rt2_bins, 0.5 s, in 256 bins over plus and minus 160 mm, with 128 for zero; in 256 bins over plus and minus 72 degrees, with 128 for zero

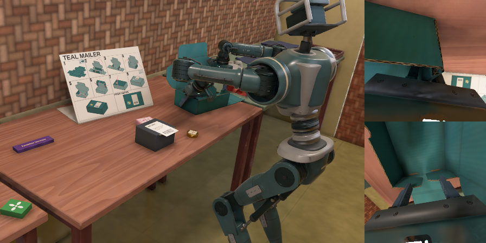R 495 -109 89, 1 3 -100, 100 2 1, 70. L 507 135 33, 52 9 -85, 2 99 11, 26. Base. Camera -647 1456 723, 60 -69 -41, -72 -69 10

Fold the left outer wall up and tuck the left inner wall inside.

0 128 128 128 128 128 128 86 128 128 123 128 128 129 200 128 128 128
